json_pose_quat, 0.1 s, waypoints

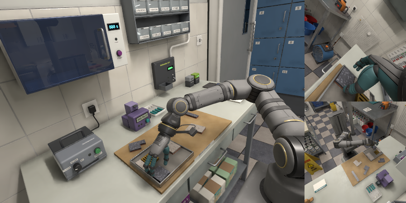R 384 220 57, 1 13 -99, 0 99 13, 55, tips 12 5 105, 18 73 106, 3 73 105. Base. Camera 61 484 494, 69 -59 -41, -69 -72 -13
{"arm": {"position": [0.384, 0.220, 0.057], "rotation": [0.005, 0.002, 0.998, 0.067], "gripper": 0.055, "thumb": [0.012, 0.005, 0.105], "index": [0.018, 0.073, 0.106], "middle": [0.003, 0.073, 0.105]}, "base": [0.000, 0.000, 0.000]}

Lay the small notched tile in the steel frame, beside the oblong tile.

{"arm": {"position": [0.436, 0.222, 0.084], "rotation": [0.092, 0.059, 0.991, 0.080], "gripper": 0.069, "thumb": [0.012, -0.002, 0.105], "index": [0.018, 0.079, 0.105], "middle": [0.003, 0.080, 0.105]}, "base": [0.000, 0.000, -0.001]}
